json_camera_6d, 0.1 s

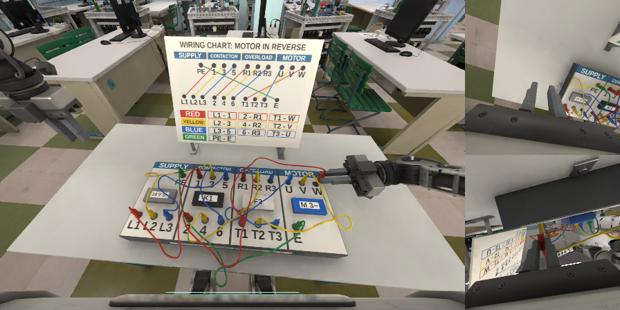R 272 66 462, -97 11 24, -7 77 -64, 12. L -401 -48 400, 0 64 76, 100 -1 1, 21. Base. Head 0 50. Camera 491, 0 -64 -77
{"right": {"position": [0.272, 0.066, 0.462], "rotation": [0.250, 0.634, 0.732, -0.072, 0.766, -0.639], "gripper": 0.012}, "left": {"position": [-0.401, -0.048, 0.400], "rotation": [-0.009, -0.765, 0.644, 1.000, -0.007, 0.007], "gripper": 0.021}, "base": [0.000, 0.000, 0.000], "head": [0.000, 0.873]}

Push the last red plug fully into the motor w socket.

{"right": {"position": [0.271, 0.069, 0.466], "rotation": [0.257, 0.633, 0.730, -0.072, 0.766, -0.639], "gripper": 0.006}, "left": {"position": [-0.401, -0.048, 0.400], "rotation": [-0.009, -0.765, 0.644, 1.000, -0.007, 0.007], "gripper": 0.021}, "base": [0.000, 0.000, 0.000], "head": [-0.003, 0.872]}
